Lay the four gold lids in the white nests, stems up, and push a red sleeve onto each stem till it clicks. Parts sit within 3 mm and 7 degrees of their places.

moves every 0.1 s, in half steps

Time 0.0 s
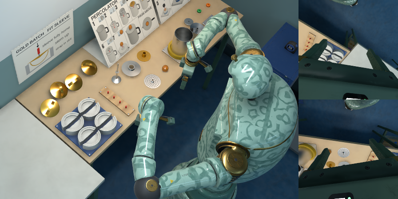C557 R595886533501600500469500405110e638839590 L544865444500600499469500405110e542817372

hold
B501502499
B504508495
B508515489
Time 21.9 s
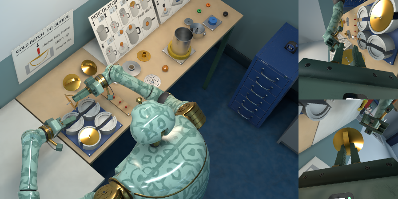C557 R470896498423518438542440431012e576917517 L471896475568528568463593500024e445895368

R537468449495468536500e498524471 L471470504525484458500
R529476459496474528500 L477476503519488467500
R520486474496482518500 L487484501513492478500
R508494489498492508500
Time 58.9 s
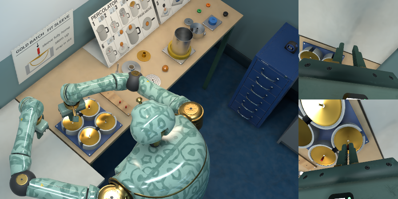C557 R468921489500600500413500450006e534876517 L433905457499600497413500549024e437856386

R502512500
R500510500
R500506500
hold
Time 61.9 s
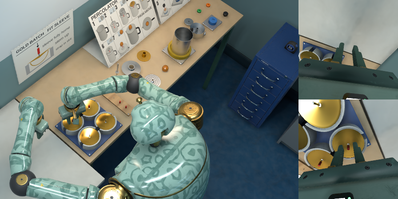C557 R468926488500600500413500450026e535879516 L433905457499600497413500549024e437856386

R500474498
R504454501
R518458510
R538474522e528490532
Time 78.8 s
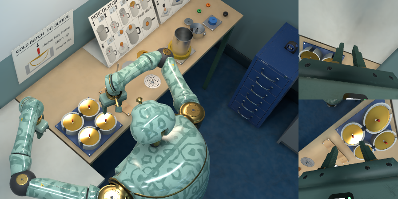C557 R512899492499600501413500451060e565859539 L433905457499600498413500549024e437856387

R515448499e514444503
R506476499e506476501
R502494500e502494500
hold
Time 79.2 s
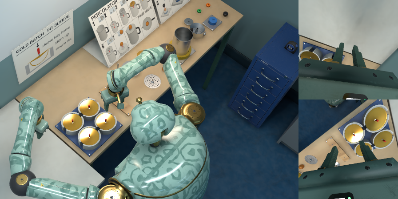C557 R513894492500600500413500451060e566852540 L433905457499600497413500549024e437856387

hold
hold
hold
hold
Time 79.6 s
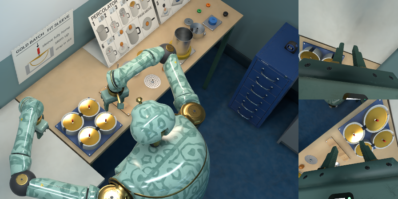C557 R513894492500600500413500451060e566852540 L433905457499600497413500549024e437856386

hold
hold
hold
hold
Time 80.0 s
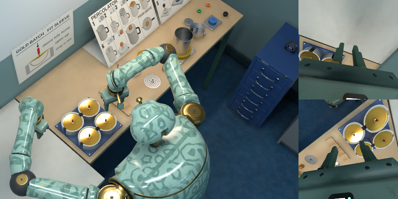C557 R513894492500600500413500451060e566852540 L433905457499600497413500549024e437856386

done
